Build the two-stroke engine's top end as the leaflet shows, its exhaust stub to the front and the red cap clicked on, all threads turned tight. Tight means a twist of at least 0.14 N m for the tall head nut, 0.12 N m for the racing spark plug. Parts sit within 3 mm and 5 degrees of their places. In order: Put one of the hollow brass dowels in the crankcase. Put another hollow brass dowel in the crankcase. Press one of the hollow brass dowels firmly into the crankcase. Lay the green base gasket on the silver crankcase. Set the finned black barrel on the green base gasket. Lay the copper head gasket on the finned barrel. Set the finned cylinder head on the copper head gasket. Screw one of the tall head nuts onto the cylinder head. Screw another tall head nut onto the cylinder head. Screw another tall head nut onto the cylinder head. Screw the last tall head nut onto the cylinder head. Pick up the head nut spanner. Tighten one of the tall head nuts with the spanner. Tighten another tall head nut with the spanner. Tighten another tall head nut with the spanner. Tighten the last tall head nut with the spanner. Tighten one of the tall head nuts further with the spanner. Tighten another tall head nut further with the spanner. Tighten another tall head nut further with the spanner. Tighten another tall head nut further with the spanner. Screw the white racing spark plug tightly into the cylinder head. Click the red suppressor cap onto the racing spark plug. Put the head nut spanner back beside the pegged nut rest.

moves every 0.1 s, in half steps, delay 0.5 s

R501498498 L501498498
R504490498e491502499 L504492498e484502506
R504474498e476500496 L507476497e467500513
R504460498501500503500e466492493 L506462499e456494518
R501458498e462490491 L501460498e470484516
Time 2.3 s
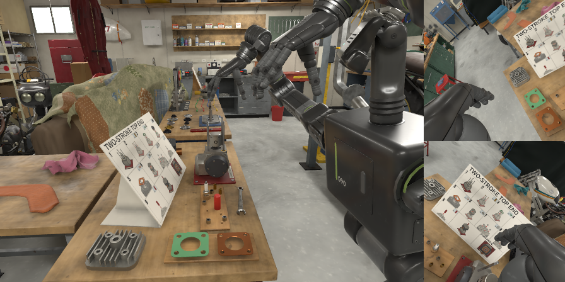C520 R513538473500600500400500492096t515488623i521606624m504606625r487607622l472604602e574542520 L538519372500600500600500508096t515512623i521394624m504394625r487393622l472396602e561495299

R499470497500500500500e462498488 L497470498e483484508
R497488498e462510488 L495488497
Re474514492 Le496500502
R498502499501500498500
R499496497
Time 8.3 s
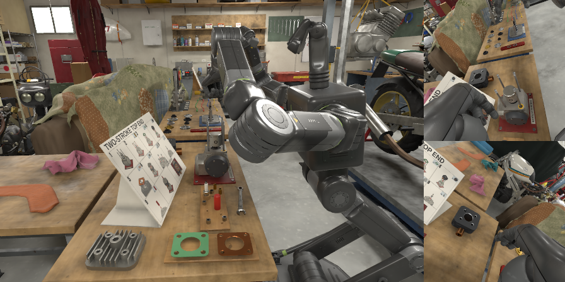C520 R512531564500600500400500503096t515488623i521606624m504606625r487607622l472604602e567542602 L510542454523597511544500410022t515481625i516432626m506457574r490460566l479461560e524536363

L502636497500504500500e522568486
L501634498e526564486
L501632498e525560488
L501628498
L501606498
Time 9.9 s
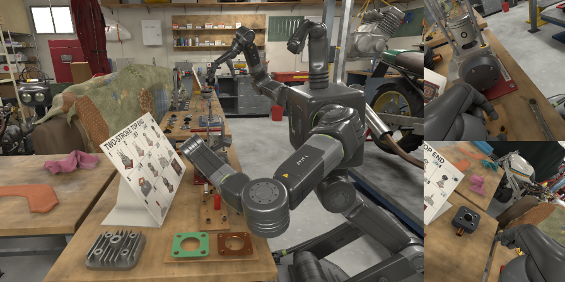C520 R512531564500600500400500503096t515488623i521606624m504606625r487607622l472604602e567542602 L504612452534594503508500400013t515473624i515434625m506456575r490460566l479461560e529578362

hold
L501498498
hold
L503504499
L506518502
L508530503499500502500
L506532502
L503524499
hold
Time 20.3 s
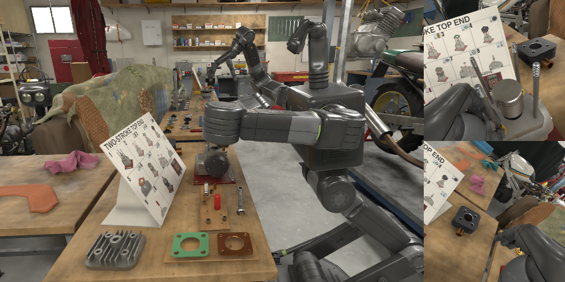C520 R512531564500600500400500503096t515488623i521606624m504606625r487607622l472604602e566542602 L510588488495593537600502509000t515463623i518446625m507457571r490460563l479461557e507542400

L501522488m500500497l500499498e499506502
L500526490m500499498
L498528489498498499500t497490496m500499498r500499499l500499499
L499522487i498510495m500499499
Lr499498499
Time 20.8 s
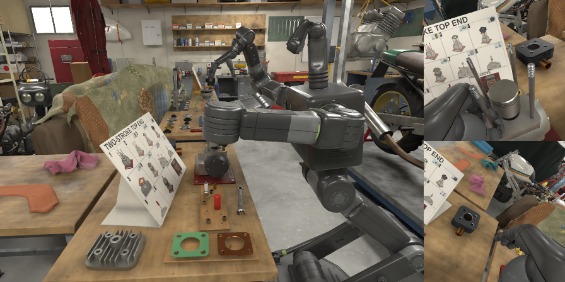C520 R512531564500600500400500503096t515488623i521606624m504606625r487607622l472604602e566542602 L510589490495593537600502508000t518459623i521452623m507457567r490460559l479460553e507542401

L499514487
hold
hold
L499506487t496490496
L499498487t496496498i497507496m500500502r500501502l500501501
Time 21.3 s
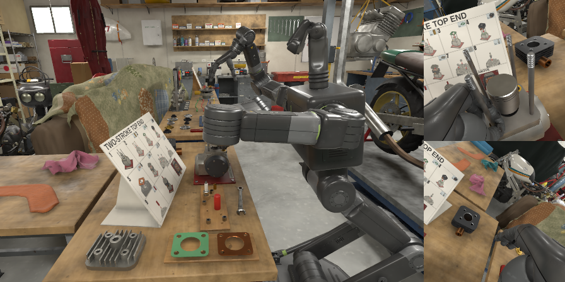C520 R512531564500600500400500503096t515488623i521606624m504606625r487607622l472604602e566542602 L511592490495592538600502508000t521457622i522452624m507455563r490458556l478458551e507544401

Lt494507501i495496500m500501507r500501504l501501502
Lt494514503i495486502m500501507r501503507l501502507
Lt495513502i497485502m500500506r500502508
L503500488t495512502i497487501m500500505r500501505
L502492494i497490500m500501503l500500502
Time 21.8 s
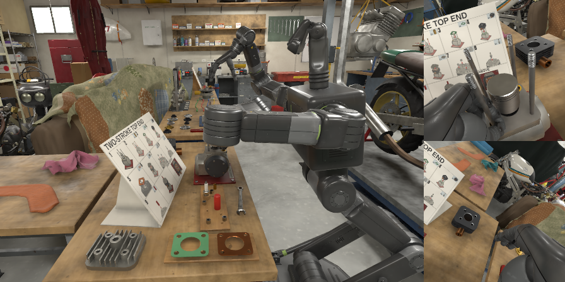C520 R512531564500600500400500503096t515488623i521606624m504606625r487607622l472604602e566542602 L511592490495592538600503508000t521456622i522451624m507455563r490457556l478458551e507544401

L502482494t499501500i497492500m500500502r500500501
L504478481i498497500
L505480465i500503500
L504490469t501499500i501505500
L502494482
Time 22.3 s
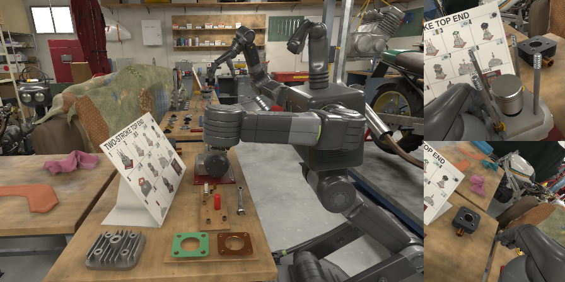C520 R512531563500600500400500503096t515488623i521606624m504606625r487607622l472604602e566542602 L510592488495593537600502509009t515471624i516437625m507456572r490460565l479460558e507543400

L502498497
hold
hold
hold
L500500507496500499500t500498500i500502500
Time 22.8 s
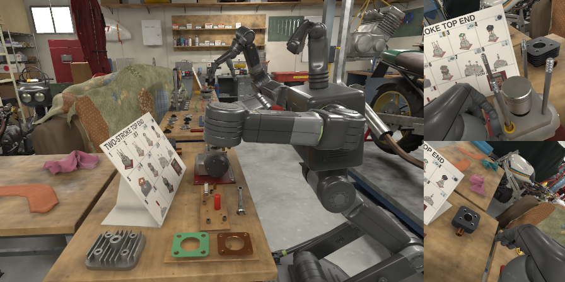C520 R512531564500600500400500503096t515488623i521606624m504606625r487607622l472604602e566542602 L511588483495593537600502509012t515472624i515433625m507456574r490460566l479460559e508542395

L498500518492500497500t500496499i500503499e496486531
L497500525489502495500t500499500i500501500
L499500523491502496500t500495499i500504499
L500500514t501489497i502510497m500500497r500499498l500500498
L499498504497500501500t500499500i500501500m499500500r500499500l500501500
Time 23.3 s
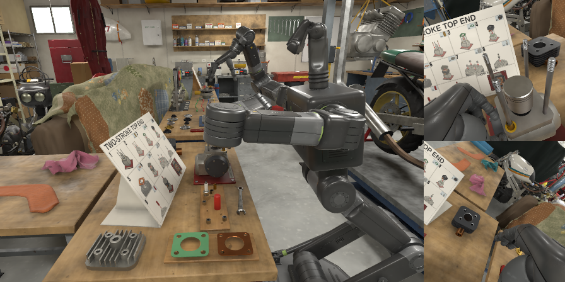C520 R512531564500600500400500503096t515488623i521606624m504606625r487607622l472604602e566542602 L511588483495593537600502509011t515472624i515435625m507456574r490460566l479460559e508542395

Lt499505501i499495502r500500501
Lt500503501i499495502
Lt500494499i500505499m500500499r500500499l501499499
Lt501490498i501508498m500500497r500500497l501499498
Lt500500501i500503501m500500501r500500501l500500501
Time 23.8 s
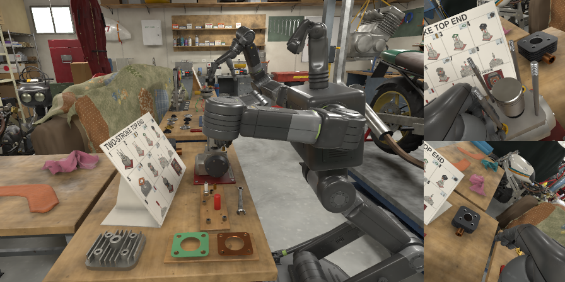C520 R512531564500600500400500503096t515488623i521606624m504606625r487607622l472604602e566542602 L510589488498595531600500508001t516465623i516441624m507456573r490460565l478460559e507539402

Lt500503501i500498502r500500502
Lt500496499i500502499m500500501r500500501l500500501
Lt501494498i501504498m500500498r500500498l501499498
Lt500491498i501506498m500500497r500500497
Lm500500497r500500497l500500498
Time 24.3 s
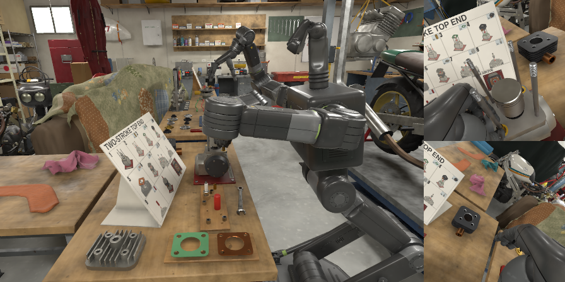C520 R512531564500600500400500503096t515488623i521606624m504606625r487607622l472604602e566542602 L510589488497595530600500508000t515464624i516443624m506456572r490460564l479461558e507539402

Lm500500497r500499498l500500498
L501500498r500499498
hold
hold
hold
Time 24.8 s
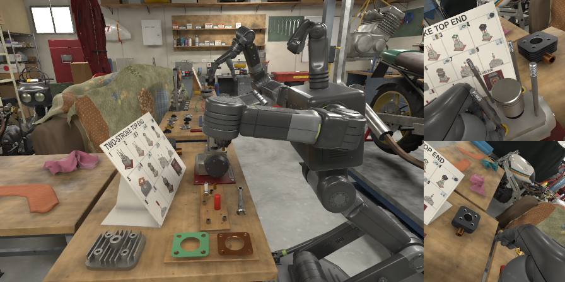C520 R512531564500600500400500503096t515488623i521606624m504606625r487607622l472604602e566542602 L510588488497595530600500508000t515463624i517444625m506456572r490460564l479460557e507539402

L501502498
L501510498
L501518498
L501518498
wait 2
Lt501491497i501508497
Lt502490497i501509497m500500499r500500499l500500499
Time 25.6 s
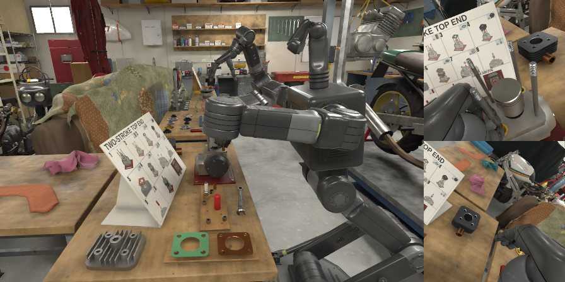C520 R512531564500600500400500503096t515488623i521606624m504606625r487607622l472604602e566542602 L510589488497595530600501508000t515463624i516444625m506456569r490459562l479460556e507539402

L501504498t502489497i501510497m500500498r500500498
L501510498t502487496i502511496r500499498l500499499
L500516500
L500520500t502485495i502513495m500500498r500499498l500499498
L500520500
Lt502483494i503515494m500500497
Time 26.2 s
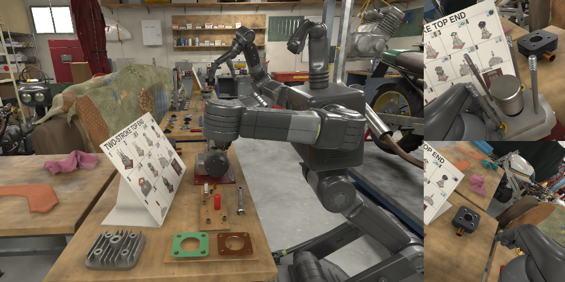C520 R512531564500600500400500503096t515488623i521606624m504606625r487607622l472604602e566542602 L510591488497595530600500508000t515464624i516443625m506456569r490459561l479460555e507541402

Lt502483494i503517494r499499498l500500499
Lt502482493i503518493m500499498
hold
Lt501486496i502514495
L499510502t500495499i500505499m500501500
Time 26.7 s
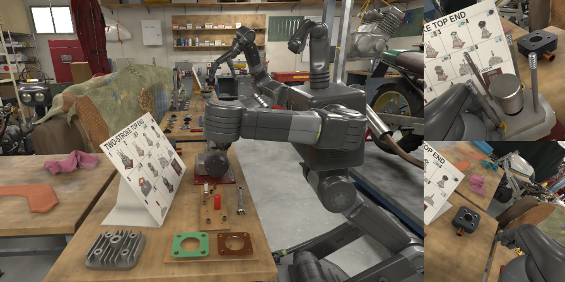C520 R512531563500600500400500503096t515488623i521606624m504606625r487607622l472604602e567542602 L510591488497595531600501508000t515463624i516442625m506456566r490458558l478459553e507541402

L500500500t500501500i500499500m500501501
L500498500t500502500i500499500
Lt500502500i500498500
Lt501501500i500498500
L501498498
L501492498i500498500
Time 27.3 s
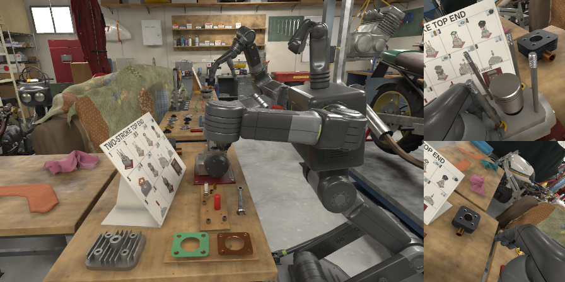C520 R512531564500600500400500503096t515488623i521606624m504606625r487607622l472604602e567543602 L510591488497595531600500508000t515463624i517442626m506455564r490457557l478459552e507541402

L499486497
L501482498
L501484498e502484501
L501488498i500501500
Lt499501500i499500500m500500502r500500502l500500502
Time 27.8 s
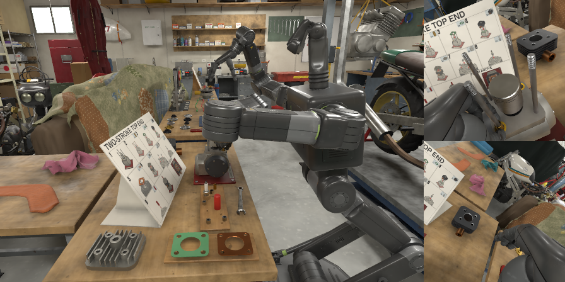C520 R512531564500600500400500503096t515488623i521606624m504606625r487607622l472604602e566542602 L510591488497595530600500508004t516466624i517439626m506456565r490457557l478459552e507541403

Lm500501505r500500504l501501504
Lt499498500i499503500m500501509r501503509l501502507
Lt500496500i500505500
Lt500496500i500506500
Lt500496500i501506500
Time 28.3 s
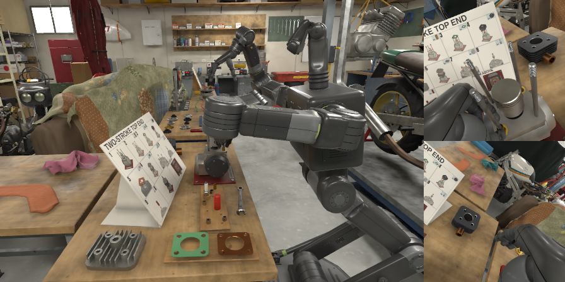C520 R512531564500600500400500503096t515488623i521606624m504606625r487607622l472604602e566542602 L510588488497595530600500508004t516466624i517438626m506456565r490457557l478459552e507539402

Lt500501500i501506500
Lt501497499i501504499
Lt501489496i501511495m500500498r499499498l500500499
Lt502482493i503516492m500500497r500500497l501500497
Lt502480493i503517492m500500497r500500497
